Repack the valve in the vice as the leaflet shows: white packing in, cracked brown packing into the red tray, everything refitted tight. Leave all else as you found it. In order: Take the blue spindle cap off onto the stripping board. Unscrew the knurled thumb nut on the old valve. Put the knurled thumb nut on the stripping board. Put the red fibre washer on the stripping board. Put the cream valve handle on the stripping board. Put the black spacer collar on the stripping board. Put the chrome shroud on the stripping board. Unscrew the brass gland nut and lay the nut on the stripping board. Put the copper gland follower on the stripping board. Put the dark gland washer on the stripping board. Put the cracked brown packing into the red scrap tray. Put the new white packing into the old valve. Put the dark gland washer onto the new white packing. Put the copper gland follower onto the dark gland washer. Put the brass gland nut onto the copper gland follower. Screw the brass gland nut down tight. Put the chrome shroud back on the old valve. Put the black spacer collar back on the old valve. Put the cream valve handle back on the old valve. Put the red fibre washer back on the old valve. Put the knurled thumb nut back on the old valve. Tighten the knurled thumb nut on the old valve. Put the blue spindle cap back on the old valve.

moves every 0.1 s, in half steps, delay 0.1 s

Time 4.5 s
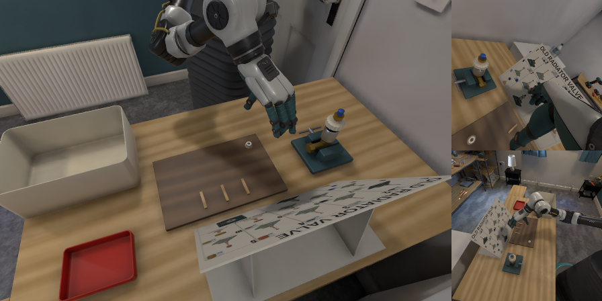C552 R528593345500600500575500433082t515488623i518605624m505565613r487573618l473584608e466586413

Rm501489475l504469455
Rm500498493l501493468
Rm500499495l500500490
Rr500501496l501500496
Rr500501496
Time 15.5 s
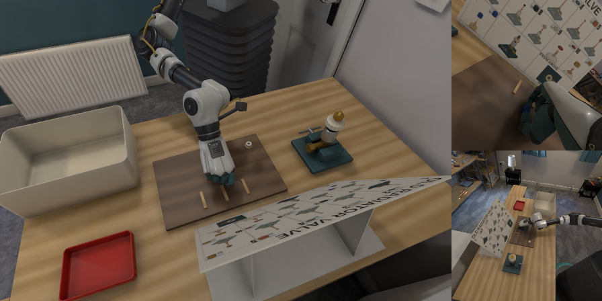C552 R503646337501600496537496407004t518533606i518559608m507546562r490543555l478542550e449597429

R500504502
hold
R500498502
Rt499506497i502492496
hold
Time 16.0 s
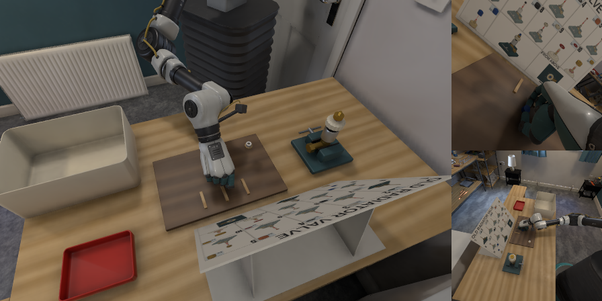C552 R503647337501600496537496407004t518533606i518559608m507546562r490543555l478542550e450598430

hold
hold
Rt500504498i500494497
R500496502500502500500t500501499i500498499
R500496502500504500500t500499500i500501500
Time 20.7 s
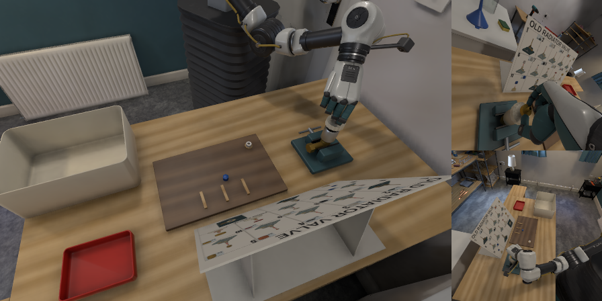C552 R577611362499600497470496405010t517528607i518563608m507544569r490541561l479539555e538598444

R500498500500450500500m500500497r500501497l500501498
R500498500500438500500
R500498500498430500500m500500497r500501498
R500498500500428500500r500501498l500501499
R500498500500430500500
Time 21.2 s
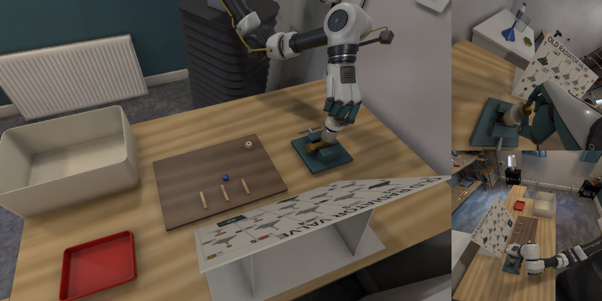C552 R577611362501600497510497401010t517528607i518563608m507544565r490541557l479540552e532603443

R500498500500430500500m500501499r500501499l500501499
R500498500498434500500
R500498502498442500500
R500498502500464500500
hold
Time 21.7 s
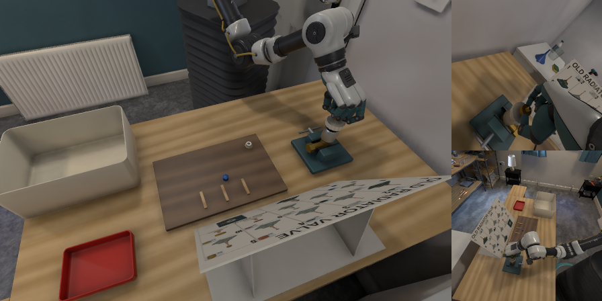C552 R577611362502600497562496422010t517528607i518563608m507545563r490542556l478541551e522606437

hold
hold
R500498502500502500500t501510496i502489495
R498498502500504500500t501500500i500499500
Rt500498500i500502500
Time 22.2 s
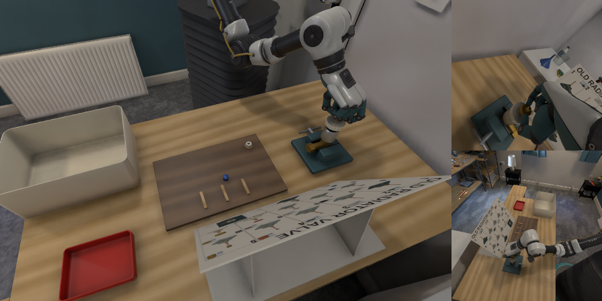C552 R577611362502600497566497425010t517528607i518563608m507545563r490542556l478541551e520605435

Rt499495501i499504500
Rt499494500i499507499m500499503r500499502l500499501
R498496504500498500500t499496499m500500506r500497503l501497503
R476496509t500500499i499503500m500500506r500498506l501498505
R458496512498504500500m500500506r500499504
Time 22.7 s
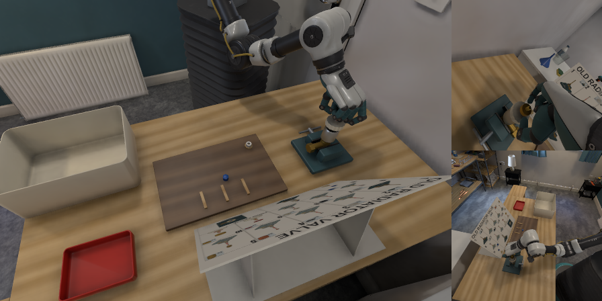C552 R577612362502600498566497425020t517522607i517570608m507544567r490540558l478539553e520605435

R472496509498508500500i500499500m500499505r500500503l500500502
R506496506500508500500t500501500r500500502l500500502
R532496513500508500500m500500502r500500502
R537496523500508500500i500498499r500500502
R527496533500508500500r500500502l500500502
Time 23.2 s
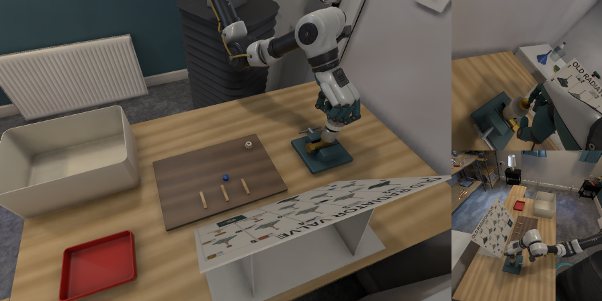C552 R575612363502600497561496421019t517524607i516572609m507544574r490540563l478539557e519607437

R517496531500508500500r500500502
R526498497500506500500i501495498
R539498461500506500500i501494497m499500501
R522498457500508500500i500498499m499500502
R491496482500508500500i500501501
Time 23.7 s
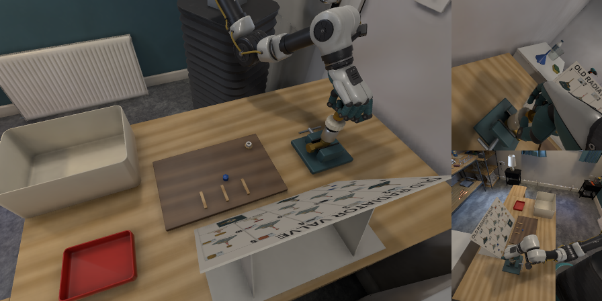C552 R583611362502600497556496417017t517524607i517568606m506544574r490540566l478539559e526604439

R468494493498508500500
R462494487498508500500
R467496473498510500500t495502499m500500499
R475498471500508500500t493504498
R474500505500508500500t494505497
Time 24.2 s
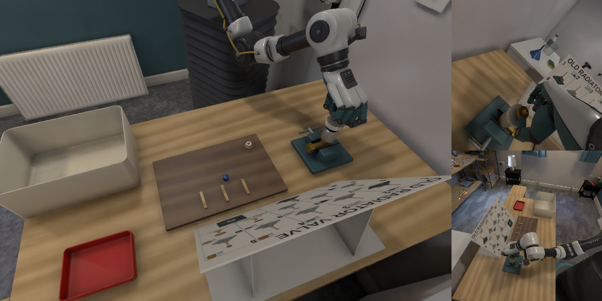C552 R576611359502600497550496413021t519521608i517569608m506544574r490540566l478539559e524604437

R470500545500508500500t496505497
R486500553500508500500t500501500
R511492528498508500500t502499501
R530494511500508500500
R537496515500508500500
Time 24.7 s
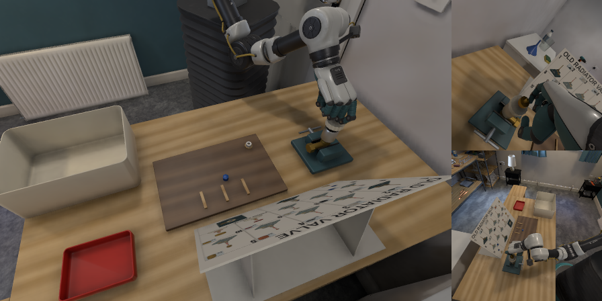C552 R574611363502600496544496410017t516525606i517571608m506544574r490540566l478539559e522608440

R531498527500508500500
R523496527500508500500
R526496493500506500500i500496498
R528496453500506502500i500494498m500500501
R510496454500508500500i500498499m501500502
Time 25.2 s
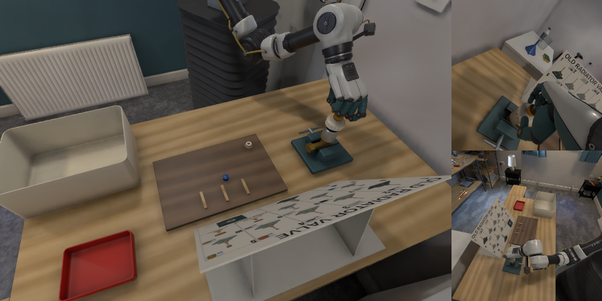C552 R581611364501600496538496407017t517525607i517570607m506544573r490540566l478539559e529606444

R485496485500508500500
R468496501498508500500i500501500m500500501
R460496495498508500500m500500499
R463496479500510500500t495501499
R467498475500508500500t493503498
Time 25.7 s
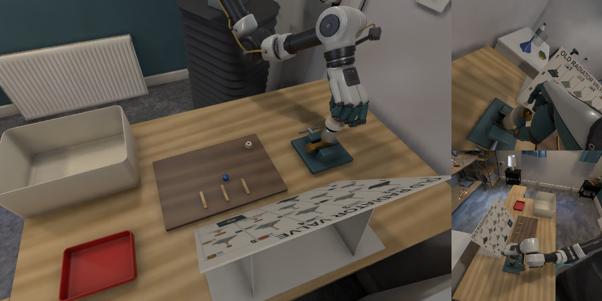C552 R578611360501600496531496405020t522522608i517569607m506544574r490540566l478539559e529604440

R474498511500508500500
R478500551498508500500t497506497
R498500556500508500500t501501500
R515494525500508500500
R530492505500508500500t502499501
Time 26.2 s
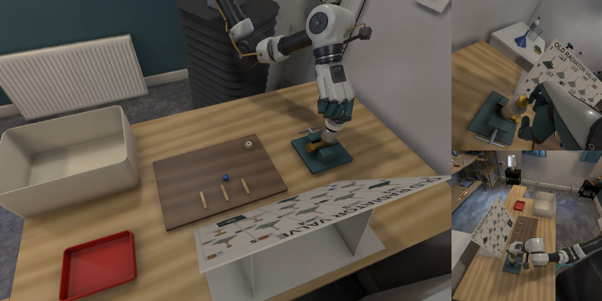C552 R573612365501600496524496403016t516525606i517570607m507544574r490540566l478539559e526608443

R538496507500508500500i500499500
R537496519500508500500
R529496521500508500500i501496500
R521496485500508500500i501496499
R514496447500508500500i501495499m499500501
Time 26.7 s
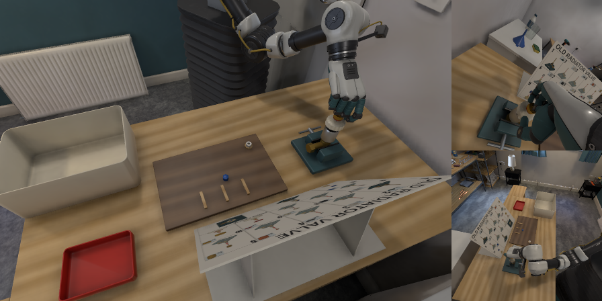C552 R581611366501600496517496402017t517525607i517571608m507544573r490540566l478539559e533604446

R498494452500508500500i500499500
R482496489500508500500i500501500
R468496509498508500500
R460496505498508500500t497501499
R460496489498508500500t495501499
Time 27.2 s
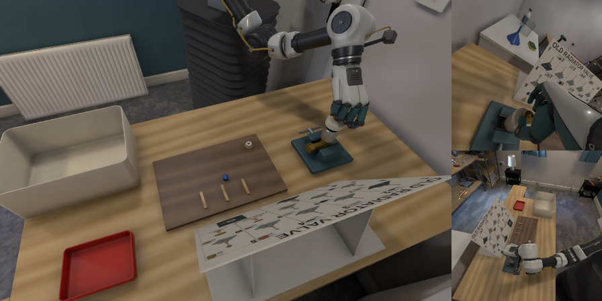C552 R579611360501600497510496401018t522523607i517569608m506544574r490540566l478539559e533601442

R463496483500508500500t493502498
R475498517500508500500t494504497
R488500552500508500500t496505497
R508500552500508502500t500502499
R521494519500508502500t502500501
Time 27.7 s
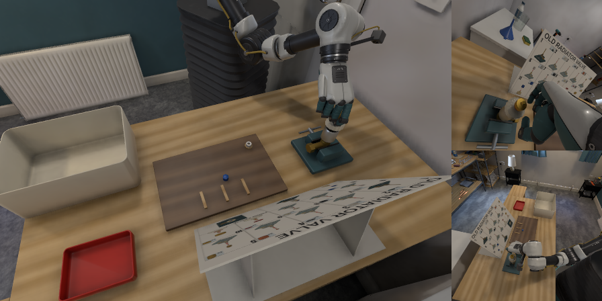C552 R573612364501600496504496400016t514525605i517570608m506544574r490540566l478539559e530605444

R530494497500506500500
R536496499
R536496513
R531496517500500500500i500497499
R517496481i500496499m501500500
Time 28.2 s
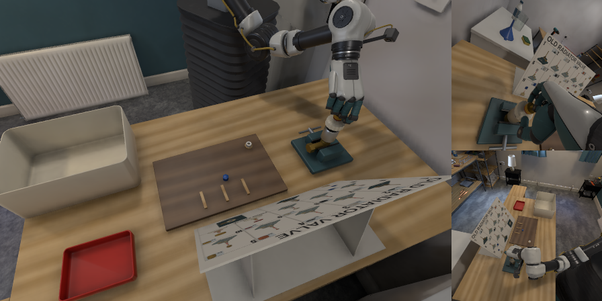C552 R580611365501600496500496400018t517525607i517573609m506544574r490540566l478539559e536602446

R504494444i500496499
R488494450i500499500
R480496491i500501500
R471496515
R462496509
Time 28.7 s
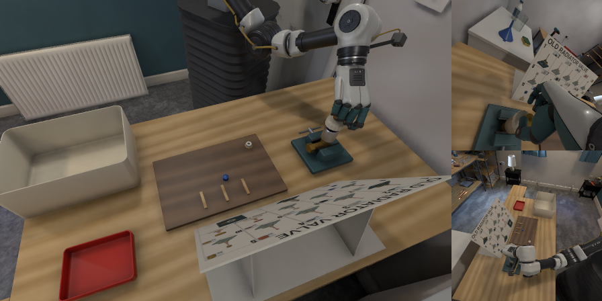C552 R580611359501600497500497400017t520524607i517569608m507544574r490540566l478539559e536599441

R460496493t495501499
R465498481
R490500496t493504497
R515500515
R525500525t499504497
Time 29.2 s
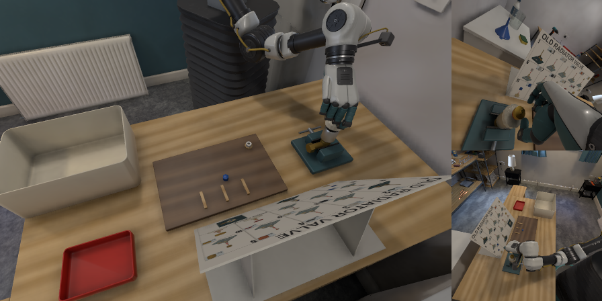C552 R574611359500600497500497400018t514523606i517569608m507544574r490540566l478539559e531602441

Rt502503499
Rt504502499
R500494506t504502500
hold
R491496514t502500501
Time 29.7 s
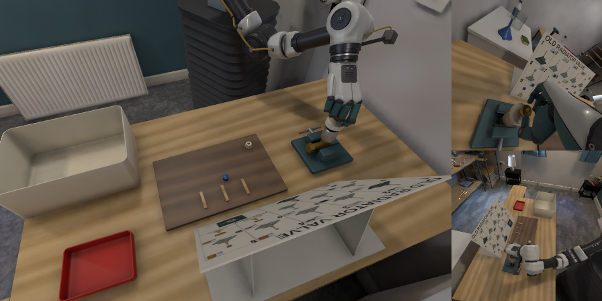C552 R577611362500600496500496400015t516526605i517569608m507544574r490540566l478539559e534602443

R477498533
R477498535t501499501
R496498512t500498501
R520496495
R534496493
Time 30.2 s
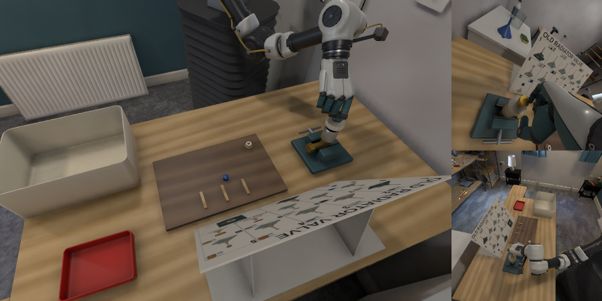C552 R574611365500600496500496400017t517525606i517571608m507544574r490540566l478539559e532605446

R538496505i501497500
R535496519i501496499
R524496503
R513494460i501494498
R498492444i500497499
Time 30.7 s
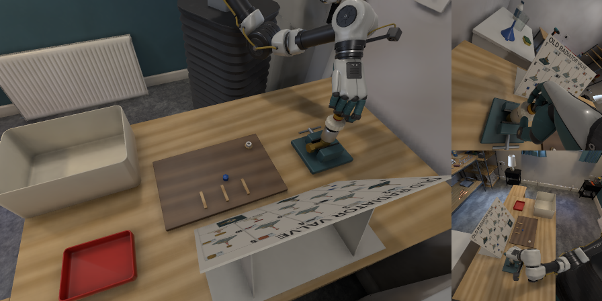C552 R582611365500600497500497400017t517524607i517569608m507544574r490540566l478539559e537602447

R485494471i500501500
R476498507i499502501
R464496513
R460496501t496501499
R461498483t494502499
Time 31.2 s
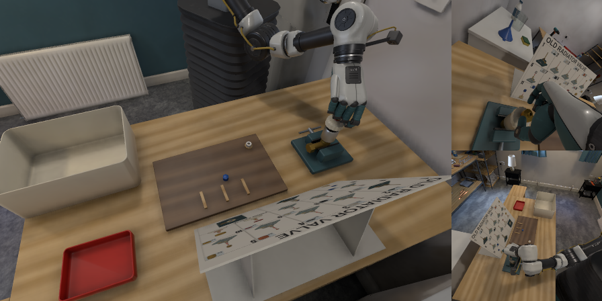C552 R578610360501600497500497400019t521522607i517569608m507544574r490540566l478539559e535600442

R470500497t494504498
R483500539t495505497
R500502558t499503498
R515498535t501500500
R524494503t502499501
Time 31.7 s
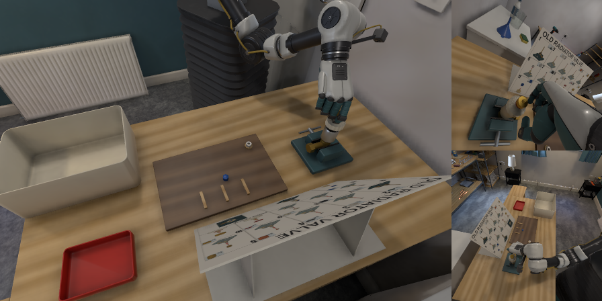C552 R573611366501600496500496400016t515525605i517569608m507544574r490540566l478539559e531605445

R534494495
R538496505i500499499
R535496519i501497498
R524496501
R513494460i501494498
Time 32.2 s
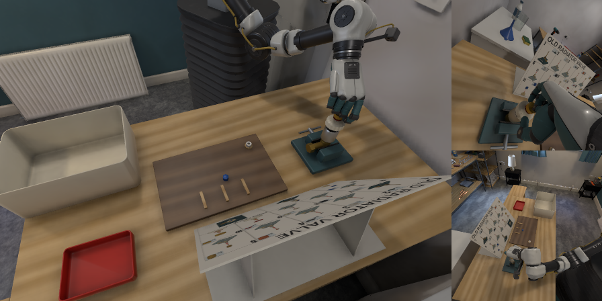C552 R581611366500600497500497400019t517524606i517573609m507544574r490540566l478539559e536602446

R498492444i500497499
R485494473i500500501
R474496507i500501501
R464496513
R460496501
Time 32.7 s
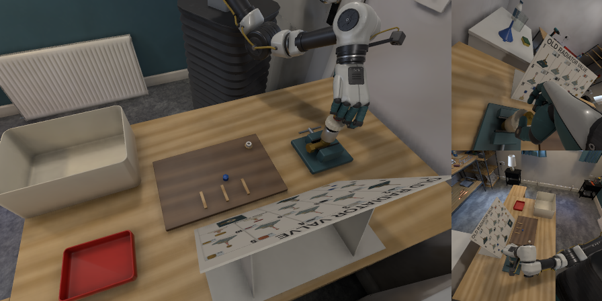C552 R580610360501600497500497400018t520523607i517569608m507544574r490540566l478539559e536599442

R461498483t495502499
R470500497t494504498
R483500539
R500502556
R515498535t501500500
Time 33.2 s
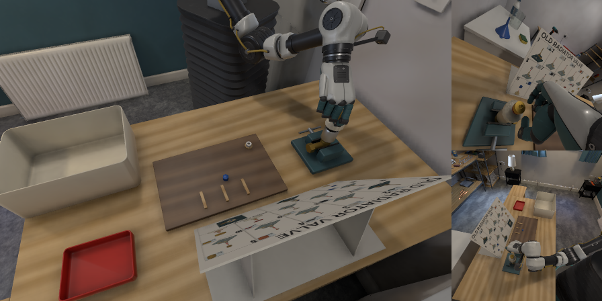C552 R573611363501600497500497400016t515525606i517569608m507544574r490540566l478539559e531604442

R524494505
R534494495t502499501
R538496505t501499500
R535496519
R524496503
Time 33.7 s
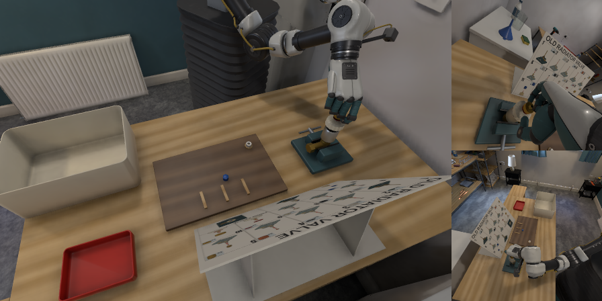C552 R579611365500600497500497400018t517525606i517572609m507544574r490540566l478539559e535602445

R511494460i500496498
R496492444
R485494473
R476498507i500501500
R466496513i500501501
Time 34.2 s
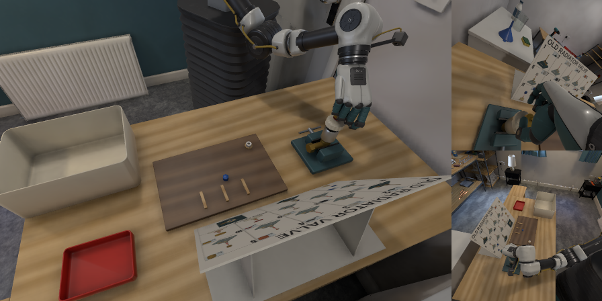C552 R581610359500600497500497400018t519523606i517569607m507544574r490540566l478539559e536598441

R460496501
R459498483t495502500
R470502497t494504499
R483504539t494505498
R502504560t499503499
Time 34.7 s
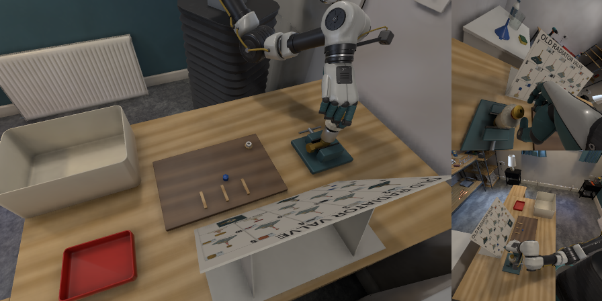C552 R573610360501600496500496400018t516524607i517570608m507544574r490540566l478539559e531602441

R515496535t501500500
R524492505t502499500
R532494495
R534498505i500497499
R533496517
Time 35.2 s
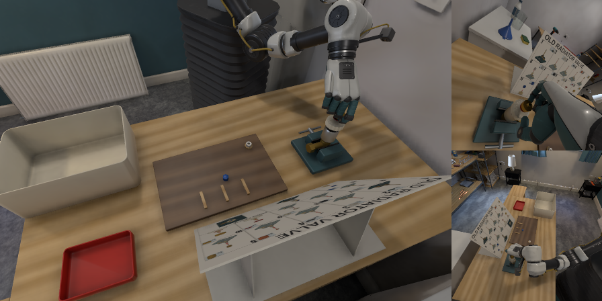C552 R578611364500600497500497400018t516524606i517572609m507544574r490540566l478539559e534603445

R512496512
R484492487i501495498
R469492471
R473492479
Ri499500500
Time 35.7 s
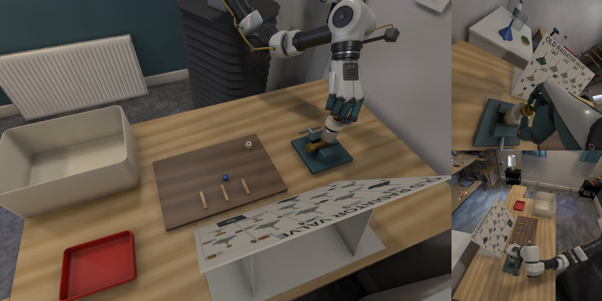C552 R578610362500600497500497400016t517524606i517568607m507544574r490540566l478539559e535602444

Ri499502501
Ri500502501
hold
hold
R500498500t501505500i500495500
R500500502
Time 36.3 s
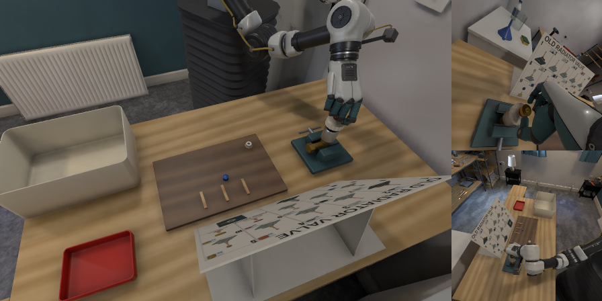C552 R577610362500600497500497400017t517524606i517569608m507544574r490540566l478539559e534602443

R500500502i501495500
Rt500498500i501495500
Ri500497500
Rt500503499i500496498m500500499r500500499
Rt501510497i501493496m500500497r500500497l501501498
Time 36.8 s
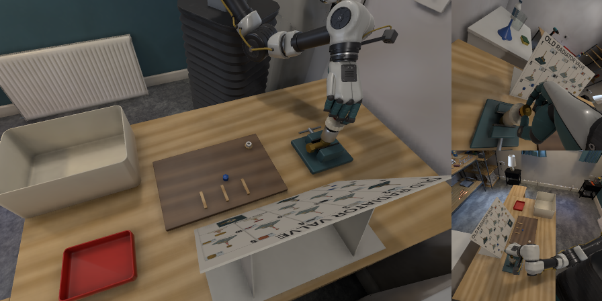C552 R577610362500600496500496400013t517525606i518563608m507544574r490540566l478539559e534602443

Rt501508497i501495497
Rt501506498i501496498m500500497r500500497l501501497
Rm500500497r500500497
Rt501506497i501494497m500500497l500500498
R500496502498498500500t501507496i501492496m500500497r500500497l500500498
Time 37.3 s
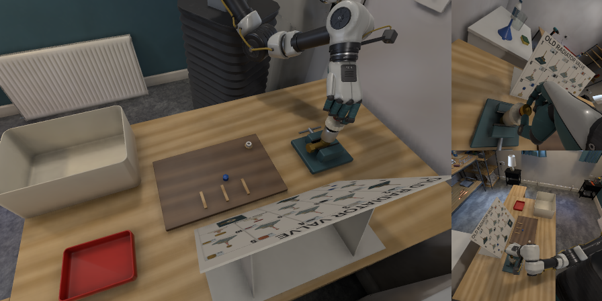C552 R577610362500600497500497400010t517528607i518563607m507544570r490540562l479540556e534602443

R500496500498488500500t501508496i502491496m500500497l500500498
R500496500500478500500t501510495i502490495m500500497r500501497l500501498
R500496500500474500500t500511494i502489494m500500497l500501498
R502496500500476500500m500500497l500501498
R502494500500488500500m500501498r499501499
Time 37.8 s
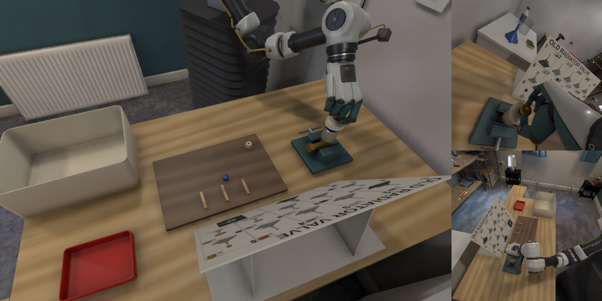C552 R577610362501600497511497401010t519529607i518563607m507544565r491541558l479541553e532603443

R502492502500502500500l500501499
hold
R502490502498504500500r500501499
hold
R500488500
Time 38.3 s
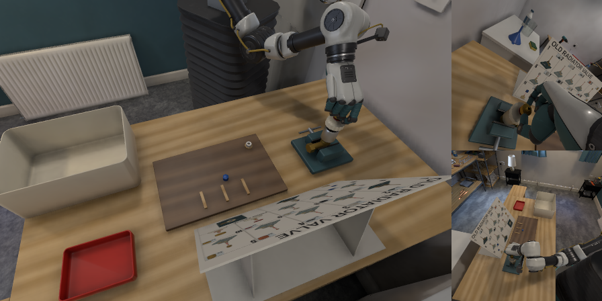C552 R577610362500600497514497401010t519529607i518563608m507545563r490542556l478542551e532603443

R500486500
R500482500
R500482502
R500476502
R500466502
